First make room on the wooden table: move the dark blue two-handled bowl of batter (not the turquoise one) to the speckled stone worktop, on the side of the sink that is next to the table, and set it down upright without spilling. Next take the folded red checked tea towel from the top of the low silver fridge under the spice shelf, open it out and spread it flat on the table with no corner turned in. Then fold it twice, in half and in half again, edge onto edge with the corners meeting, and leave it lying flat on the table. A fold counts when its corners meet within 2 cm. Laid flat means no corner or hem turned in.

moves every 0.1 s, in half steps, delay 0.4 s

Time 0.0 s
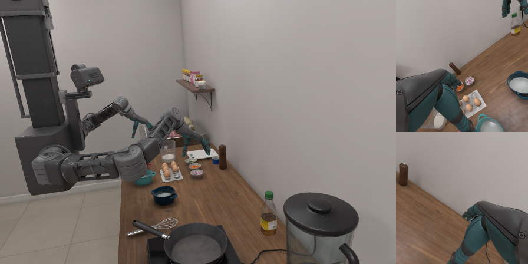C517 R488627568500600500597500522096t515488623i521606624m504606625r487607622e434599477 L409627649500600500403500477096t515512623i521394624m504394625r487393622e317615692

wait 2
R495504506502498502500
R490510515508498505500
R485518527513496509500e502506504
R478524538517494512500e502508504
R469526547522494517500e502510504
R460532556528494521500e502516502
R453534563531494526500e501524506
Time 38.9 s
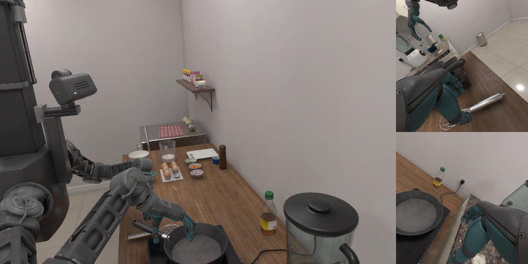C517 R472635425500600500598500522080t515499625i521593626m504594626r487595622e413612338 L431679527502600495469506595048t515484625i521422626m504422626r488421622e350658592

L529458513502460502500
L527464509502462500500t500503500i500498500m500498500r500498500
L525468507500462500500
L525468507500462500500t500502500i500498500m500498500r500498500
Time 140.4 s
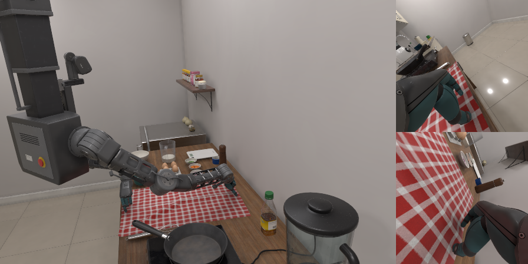C517 R539704606549587510481499598027t515517624i515576625m506544574r490540566e452643526 L392705578501600498482502598027t515482624i515424626m506456574r490460566e307653635

R500506498 L498502500
R500508498 L498506500
R498510498t501501500 L500508500
R498512498
Lt499501500
Ri500501501
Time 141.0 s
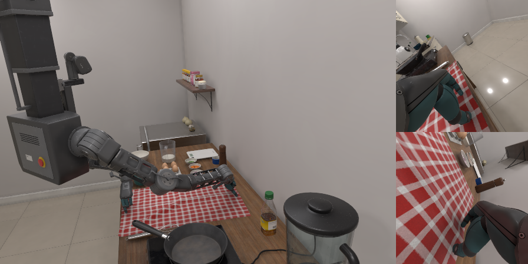C517 R539704606549587510481499598027t514517624i515576625m506544574r490540566e452643526 L392705578501600498481502598027t515482624i515424626m506456574r490460566e307653635

Rt502501501 L498508502
Li500499500
Rt503501500i500502500
Rt502511500i500494500 L498508500498500502500t499489501i500506500
Rt501510500
Rt501506500 Lt499490500i500506500
Rt502506500i501493500 Lt500503499i500506499
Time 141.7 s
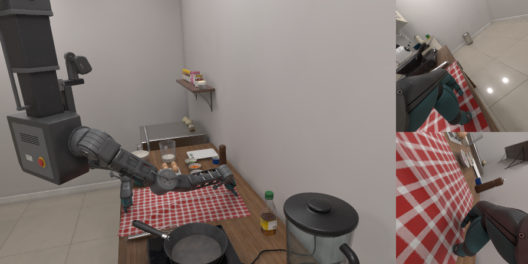C517 R539704606549586510481499598027t514517625i515575626m506544574r490540566e452643526 L392705578501600498481502598027t516482624i515424626m506456574r490460566e307653635

Rt502503499i501496499 L496508496t501485496i501515496m500500499r500499499
Rt503516496i503483496m500500499r500500499 Lt503472491i504526491m500500497r500500497
Rt504529490i505470490m500500497r500500497 L496508498t504462485i505530486
R494514495t505535486i506465485 Lt503476490i504519491m500500497r500500497
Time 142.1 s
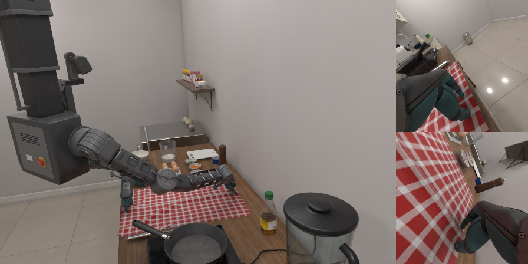C517 R539704607549586511481499598020t513523625i514572626m506543574r490540566e452643526 L392705579500600498481502598018t515476625i515430626m506456574r490460566e308653635

Rt503522490i504477489m500500497r500500497 L496504498t501484494i501513495m500500497r500500497
R497512494t502514494i502485494m500500497r500500497 L498508498t501489497i501509498m500500497r500500497
Rt501509497i501490497m500500497 Lt501493498i501505499m500500497r500500497
R499514494t501504499i501494499m500500497r500500497 Lt500496500i500502500m500500497r500499497
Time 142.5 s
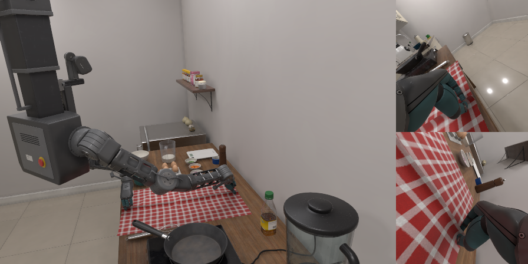C517 R539705606549586511481499598000t516541620i517555622m506543571r490540563e452644527 L392706578500600498481502598000t516461621i517446621m507456571r490460563e307653634

Rt502514495i503485494m500500497 Lt501487496i502511496m500500497
R496514496t503524489i505476488m500500497r500501497 Lt503476489i504522489m500500497
Rt503525488i505475487m500500497 Lt503472486i505526486r500499499
Ri505474487r500501498 Lm500499498r500499498
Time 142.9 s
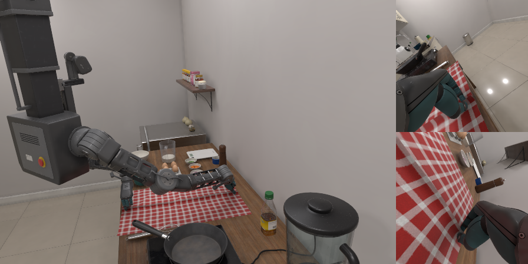C517 R539705606549586511481498598000t516541621i517555622m506544568r490540560e452643527 L392706578500600497481503598000t516461622i517446623m507456567r490460559e308653634

Rt503525487m500501498r500501499 L496508500i505526485m500499498
Rt504526487i506473486r500501499 Lt503471485i505527485r500499499
Rr500501499
Rt504527486
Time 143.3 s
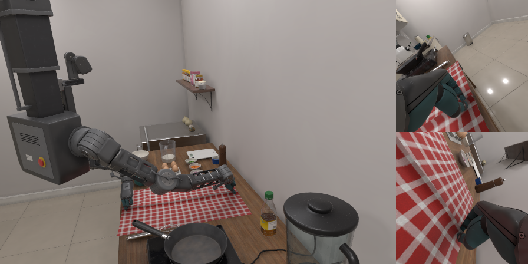C517 R539704606549586511481498598000t516541621i517555623m506544564r490542557e452644526 L392706578500600497481503598000t516460622i517446623m507455564r490458557e308653634

Ri506472485
R497508494 L496500500t504470485
R495492491498502502500t504528486 L494486499
R495478491 L494472499i506528484
R497468494t503526487i505474486 L498466498i506529484
R500474498498500500500t502519492i504481491m500501499r500501499 L502474500
R500486500t501511497i502488496 L500486500t504470484
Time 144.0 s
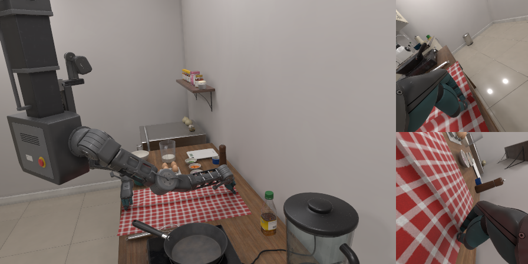C517 R539704606549587510481499598000t516541622i516555624m506545563r490543556e452644525 L392705578500600498481502598000t516460622i517446624m507455563r490457556e307653635

Lt504469484i506529483
Rt501512496i502487495
Rt501513495r500500501
Ri502486494
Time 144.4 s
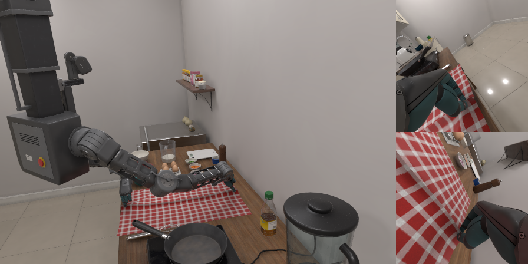C517 R538699605549587509482500598000t516541622i516555624m506545562r490543555e453644522 L392699578500600498481503598000t515460623i517446624m507455563r490457556e308652636

hold
hold
R500484504 L500484504
R499462510 L499464510
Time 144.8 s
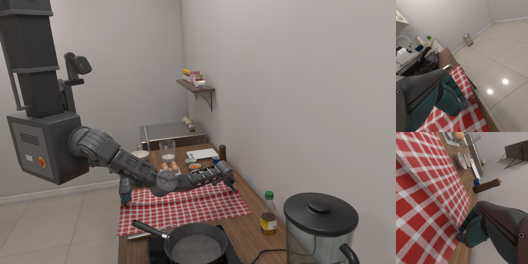C517 R538699605549587509482500598000t515541623i516555624m506546562r490544556e453643522 L391699578500600497481503598000t516460623i517446624m507455563r490457556e307652636

R498438520 L498438520
R495422530 L497422530
R493410542 L493410542
R493404548 L493408549
R490402551 L492406551
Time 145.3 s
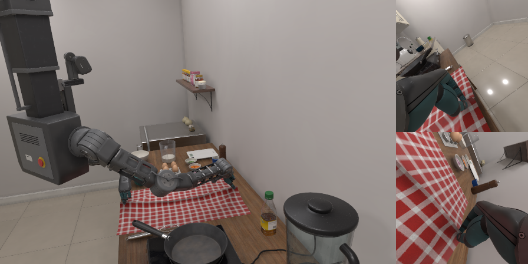C517 R538692607549587509482500598000t515541623i516555624m506546562r490544556e454642522 L391692580500600497481503598000t516460623i517446624m507455563r490457556e307650638

R490402551 L492404551
R490404551 L492404551
R492406551 L491406549
R493412548 L491414547
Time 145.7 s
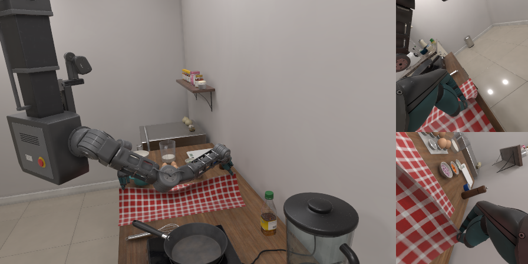C517 R536673616549587509482500598000t515541623i516555624m506546562r490544556e457637525 L389673589501600497481503598000t516460623i517446624m507455563r490457556e307643645

R493422542 L493422542
R495442530 L495442530
R496460520 L498462520
R497482510 L499482510
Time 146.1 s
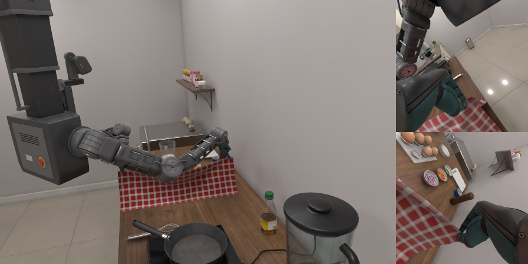C517 R534654626549587509482500598000t515541623i516555624m506546562r490544556e460630534 L387654599501600497481503598000t516460623i517446624m507455563r490457556e306635651

hold
hold
hold
hold
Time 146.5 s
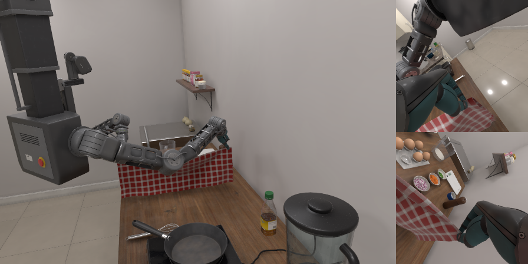C517 R533645630549587509482500598000t515541623i516555624m506546562r490544556e460626538 L387645604501600497481503598000t516460623i517446624m507455563r490457556e307632653

hold
hold
hold
hold
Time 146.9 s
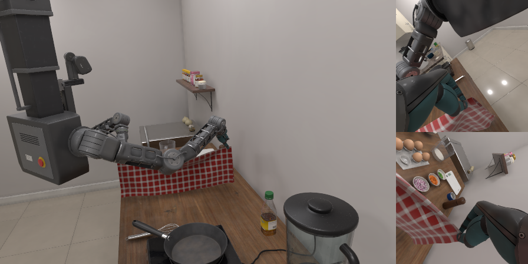C517 R533645631549587509482500598000t515541623i516555624m506546562r490544556e460626539 L387645604500600497481503598000t516460623i517446624m507455563r490457556e307631653

hold
hold
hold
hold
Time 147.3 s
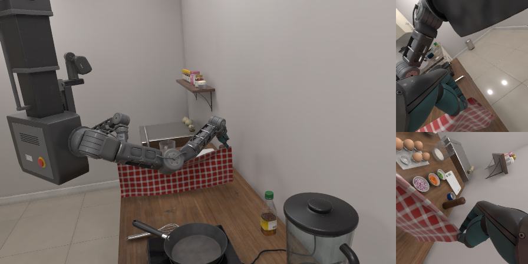C517 R533645631549587509482500598000t515541623i516555624m506546562r490544556e460626539 L387645604500600497481503598000t516460623i517446624m507455563r490457556e307631653

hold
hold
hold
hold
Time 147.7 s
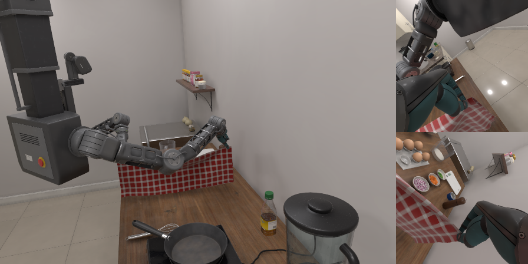C517 R533645631549587509482500598000t515541623i516555624m506546562r490544556e460626538 L387645604500600497481503598000t516460623i517446624m507455563r490457556e307631653

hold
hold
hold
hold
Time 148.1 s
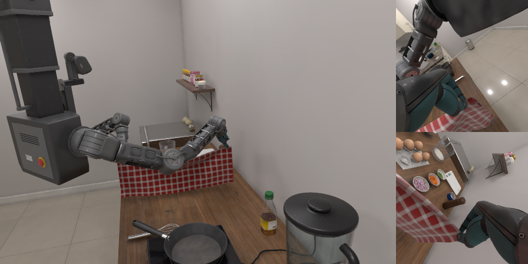C517 R533645631549587509482500598000t515541623i516555624m506546562r490544556e460626538 L387645604500600497481503598000t516460623i517446624m507455563r490457556e307631653

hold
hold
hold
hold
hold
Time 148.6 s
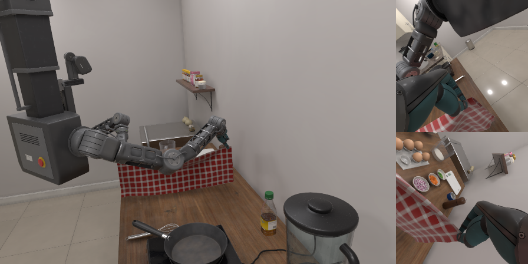C517 R533645631549587509482500598000t515541623i516555624m506546562r490544556e460626538 L387645604500600497481503598000t516460623i517446624m507455563r490457556e307631653

R504498500 L498500500
L496500500
R504500500 L496500500
hold
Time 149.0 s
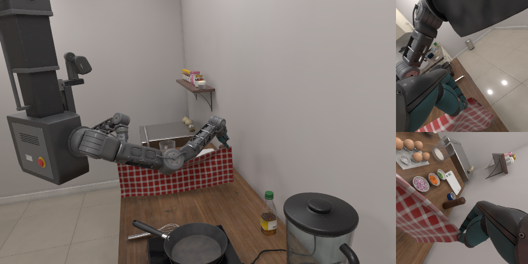C517 R533645631549587509482500598000t515541623i516555624m506546562r490544556e460626538 L387645604500600497481503598000t516460623i517446624m507455563r490457556e307631653

hold
hold
hold
hold
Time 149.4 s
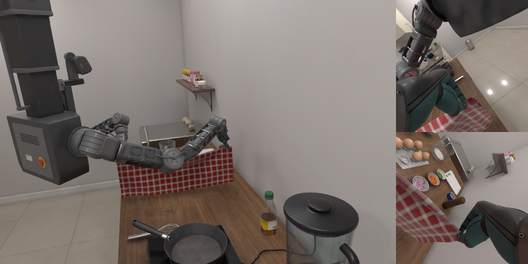C517 R534645631549587509482500598000t515541623i516555624m506546562r490544556e460625539 L386645604500600497481503598000t516460623i517446624m507455563r490457556e307631653

hold
hold
hold
hold
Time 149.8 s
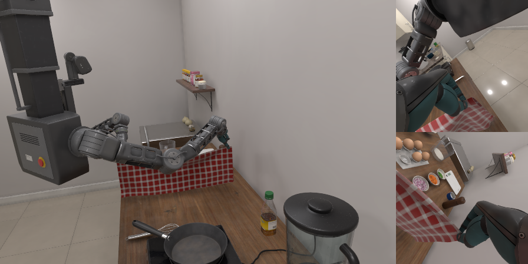C517 R534645631549587509482500598000t515541623i516555624m506546562r490544556e460625539 L386645604500600497481503598000t516460623i517446624m507455563r490457556e307631653

R505508492 L505508492
R512516485 L510516485
R516520480 L513520477
R517518478 L513520475
R513520471 L511520471
R512520463 L512520465
